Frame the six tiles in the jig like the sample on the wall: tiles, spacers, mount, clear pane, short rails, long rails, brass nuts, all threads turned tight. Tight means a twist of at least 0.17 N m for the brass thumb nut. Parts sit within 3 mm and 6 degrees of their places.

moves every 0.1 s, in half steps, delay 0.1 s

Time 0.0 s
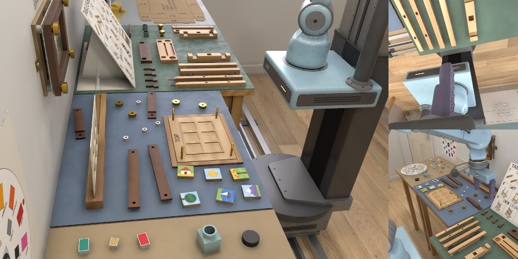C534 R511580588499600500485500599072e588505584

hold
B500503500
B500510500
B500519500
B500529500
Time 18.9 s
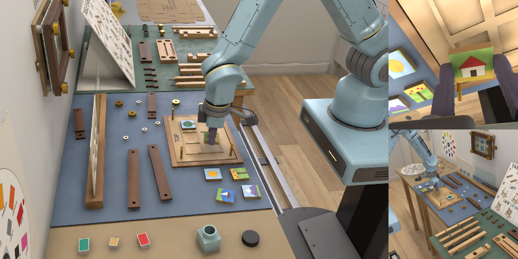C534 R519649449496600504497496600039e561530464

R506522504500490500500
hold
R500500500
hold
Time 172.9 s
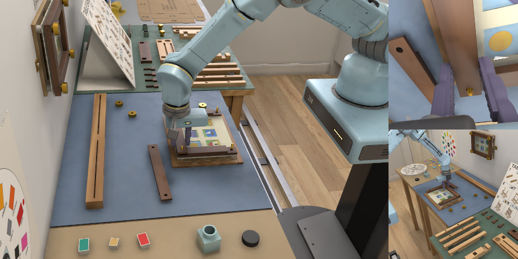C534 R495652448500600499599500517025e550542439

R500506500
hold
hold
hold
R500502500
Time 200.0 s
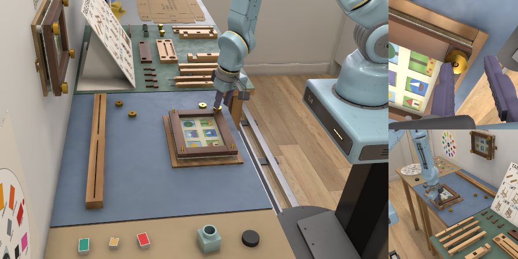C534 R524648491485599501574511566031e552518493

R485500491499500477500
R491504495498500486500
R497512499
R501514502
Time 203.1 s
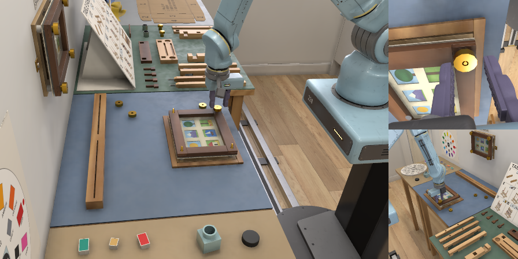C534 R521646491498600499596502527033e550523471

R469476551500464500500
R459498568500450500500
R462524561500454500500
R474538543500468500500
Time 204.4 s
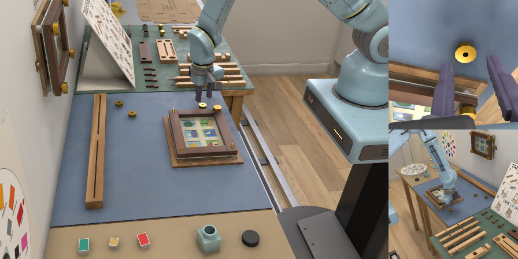C534 R512653507499600500578501563034e543530486

R500526500
R501514502
R503504503
R503500501
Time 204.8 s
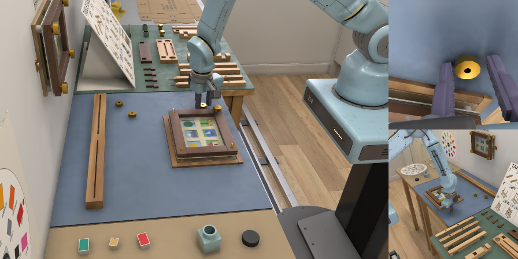C534 R512659507499600499578501563034e540534489

hold
R500500500500500500487
hold
hold
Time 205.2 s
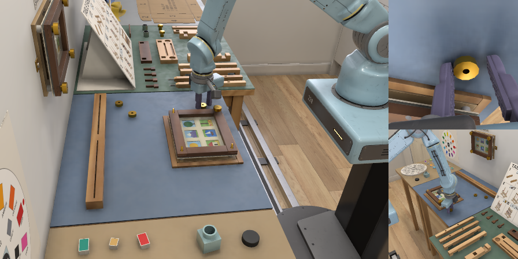C534 R512659507499600499578501563033e540534489

hold
R500500500500500500493
hold
hold
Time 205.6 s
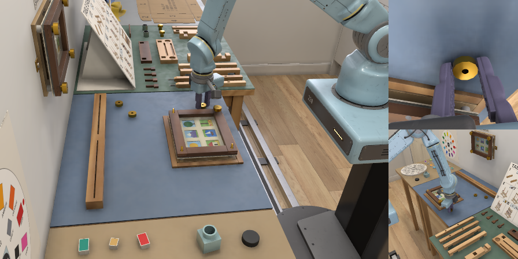C534 R512659507499600499578501563024e540534489

hold
R501466497500498500500
R503434492500494500500
R510422477500482500500
R513428458500468500500
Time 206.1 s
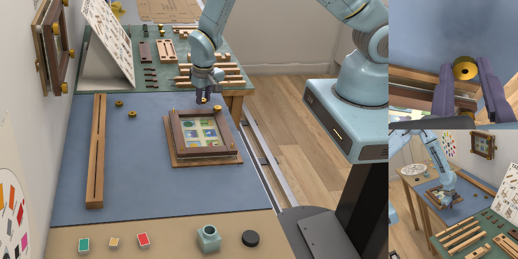C534 R513652507499600499577502564024e544528487

R524444432500450500500
R531466412500434500500
R533484400500426500500
R536496397500424500500
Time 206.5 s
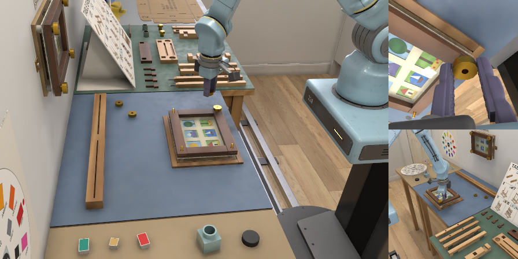C534 R517640493499600499549501587024e553517479

R538500396500422500500
R537500399500424500500
R536500397500422500500
R536500397500422500500
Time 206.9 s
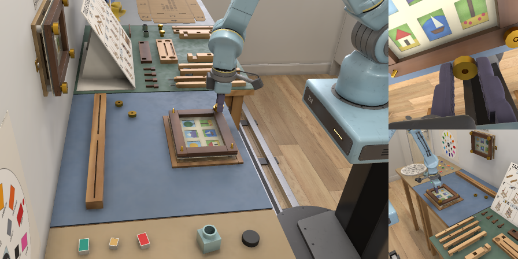C534 R525639470499600499492501600024e558514469

R534502398500424500500
R533504407500430500500
R522518437500454500500
R510528472500480500500
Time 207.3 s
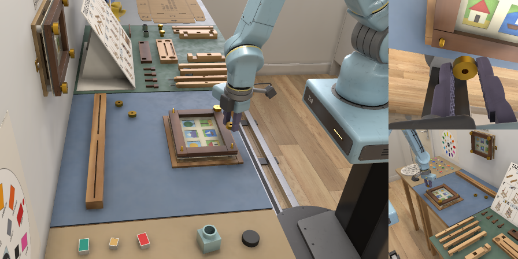C534 R533640448499600499439500579024e563514458

R501520493500494500500
hold
hold
hold
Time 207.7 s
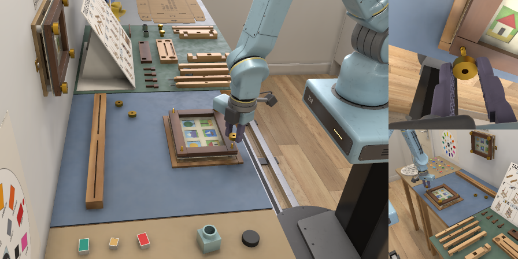C534 R534644444499600500432500573024e561517455

R500500500
R500504500
R500508500
R500512500
R500512500
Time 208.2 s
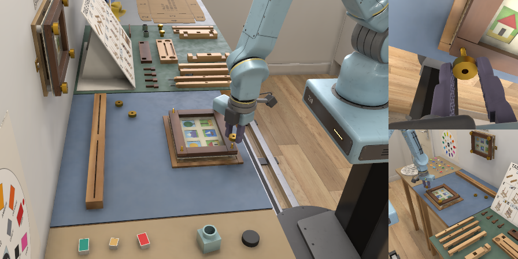C534 R534644444499600500432500573024e560517455

R500510500
R500510500
R500512500
R500512500
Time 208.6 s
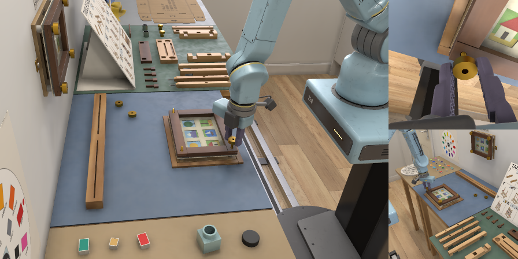C534 R534647444499600500432500573024e559519454

R500510500
R500508500
R500506500
hold
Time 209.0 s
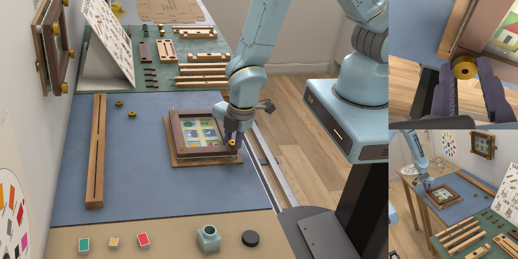C534 R534649444499600500432500573024e557521453

hold
R497502499500522500500
R495500498500548500500
R492500497500572500500
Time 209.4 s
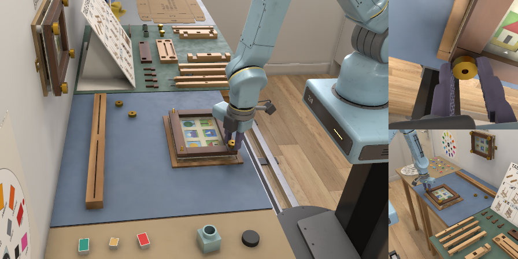C534 R534649444499600500437500578024e557521453

R490500497500588500500
R490500497500594500500
R489500500500596500500
R490500502500596500500
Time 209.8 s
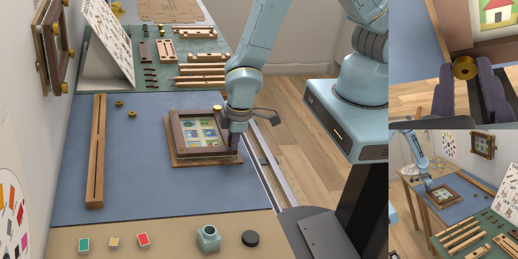C534 R532649443499600499494501600024e559522449

R490500502500596500500e514508464
R491500504500594500500
R491500506500592500500
R494500507500582500500
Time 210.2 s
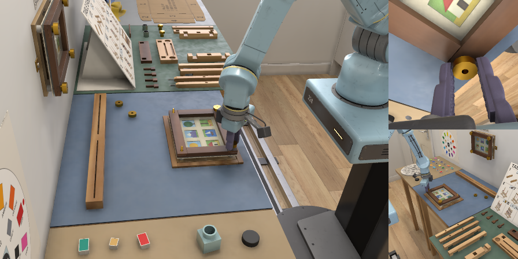C534 R530649444499600499562501579024e562524442

R496500506500566500500
R497500503500548500500
R497500503500530500510
R496500501500514500500
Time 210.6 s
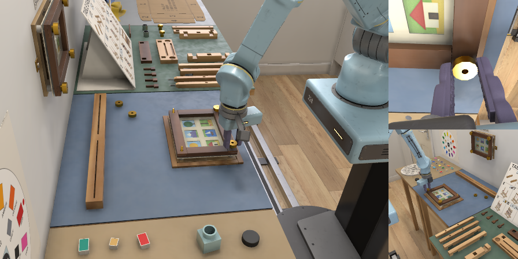C534 R529649445499600499593501537024e564525437

R498498501
R500490500
R498484501501498504500
R500486511509500516500
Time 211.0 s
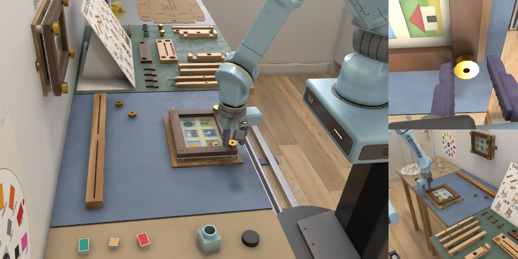C534 R529649445499600499595501531034e565525436

R503490523515500531500e522478502
R506494521513500527500e512480513
R507500512507500512500
R501504502
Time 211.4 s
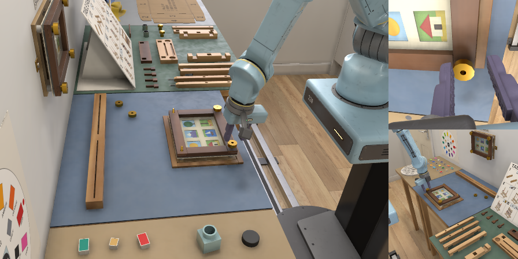C534 R529646448483598507594514532034e568521437

R502506499
R501508502
R500508506
R507508508
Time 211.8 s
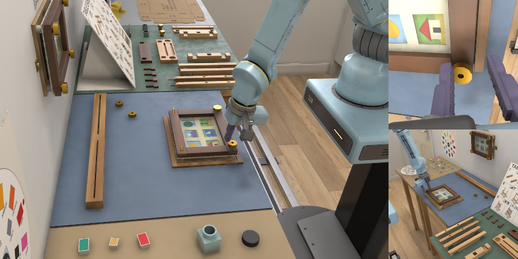C534 R529647449482598508593515532034e567521439

R517508510
R525508503
R523508488
R510508477
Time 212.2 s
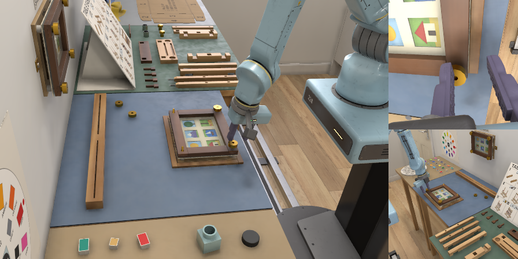C534 R532647450481598508593516532034e564519444

R495510472
R481508480
R473508496
R477508512
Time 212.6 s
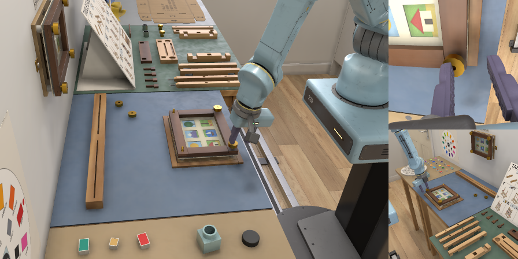C534 R532647446482598508594515532034e569521436

R489508522
R505508524
R520508518
R525508503
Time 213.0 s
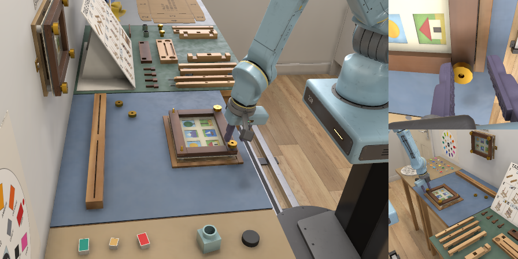C534 R530647449481598507593515532034e566520441

R523508487
R510508477
R493510473
R480508482
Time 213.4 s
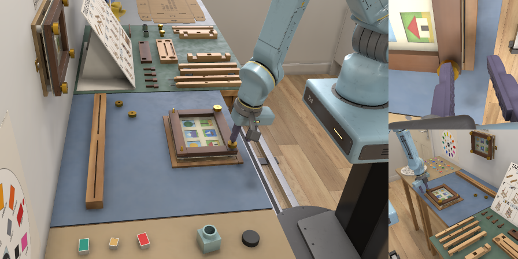C534 R533647448481598508594515532034e566520442

R473508498
R477508512
R490508523
R505508524
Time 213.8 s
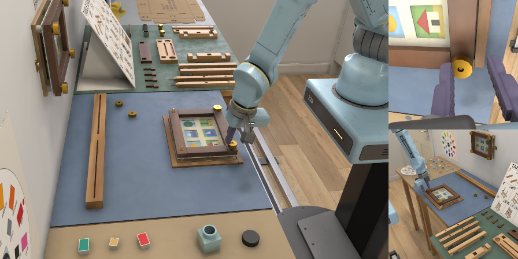C534 R530647447482598507593515532034e568522436

R520508518
R524508501
R522508485
R510508477
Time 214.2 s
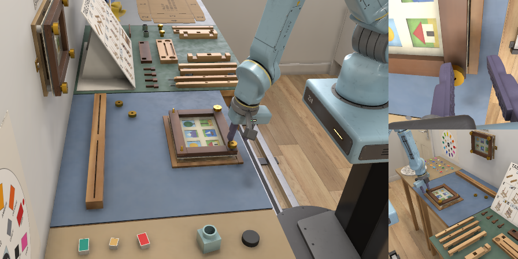C534 R531647450481598507593516532034e564519445

R494508474
R480508482e524524441
R473508496e507522463
R477508512e487512501
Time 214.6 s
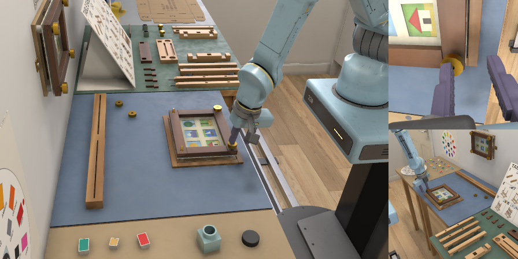C534 R532647446482598508594515532034e569522435

R488508524e472500533
R505508524e467492552
R519508516e465488562
R524508501e478492541
